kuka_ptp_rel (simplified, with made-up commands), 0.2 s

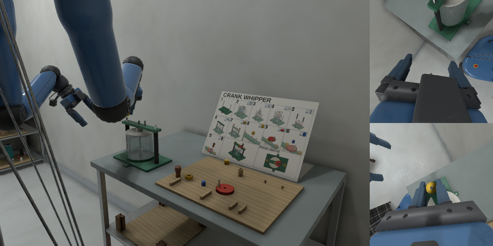R joints -39 23 89 15 -86 151, 491 196 198, 16 47 -87, 95 -33 0, 26. L joints 42 -12 124 34 -99 -100, 393 328 173, 50 -30 -81, -83 -44 -35, 94. Torso joints 785. Base. Camera -196 -710 453, 74 62 -27, 65 -76 0

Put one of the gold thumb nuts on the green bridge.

R: PTP_REL {A1 0.05, A2 -0.11, A3 -0.07, A4 0.05, A5 0.18, A6 -0.09}
R: GRIP(0.0)
L: PTP_REL {A1 -0.11, A2 -0.05, A3 0.09, A4 -0.06, A5 0.04, A6 0.09}
